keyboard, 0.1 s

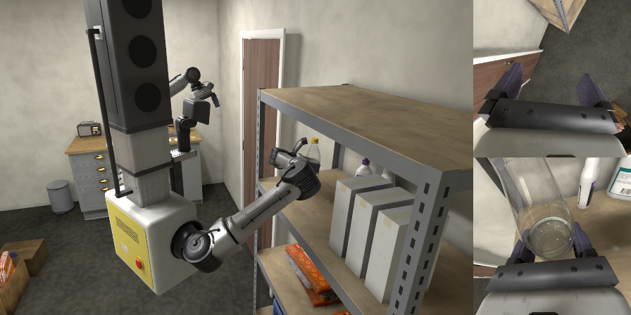R 333 527 1226, 93 31 22, 23 0 -97, 61. L -141 322 1445, 40 91 -10, -80 29 -53, 94. Base. Camera 631, 0 37 93, 100 1 0

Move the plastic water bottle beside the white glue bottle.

R> r2 x5
